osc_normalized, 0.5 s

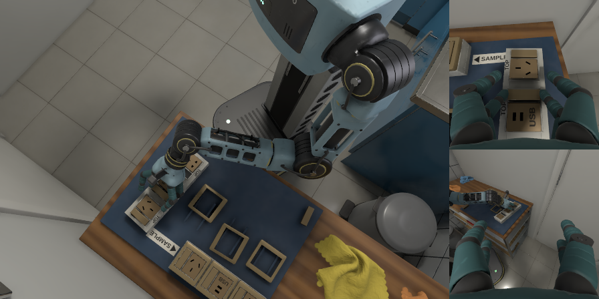R 359 -300 409, 52 70 -49, 82 -57 5, 112, tips 19 -66 131, 19 66 131, -19 66 131, -19 -66 131. L 545 145 71, 64 22 -74, 32 -95 -1, 69, tips 19 43 131, 19 -43 131, -19 -34 133, -19 34 134. Base. Camera 463 343 987, -15 -23 -96, -86 51 2

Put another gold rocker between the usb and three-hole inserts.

[0.000, 0.000, 0.000, 0.000, 0.000, 0.000, -1.00, 0.000, 0.000, 0.000, 0.000, 0.000, 0.000, 0.000, 0.000, 0.000, 0.000, 0.000, 0.000, 0.000, 0.001, -0.002, 0.000, 0.000, 0.000, -0.25, 0.000, 0.000, 0.000, 0.000, 0.000, 0.000, 0.000, -0.157, -0.001, 0.000, 0.160, 0.000, 0.000, 0.000, 0.000]
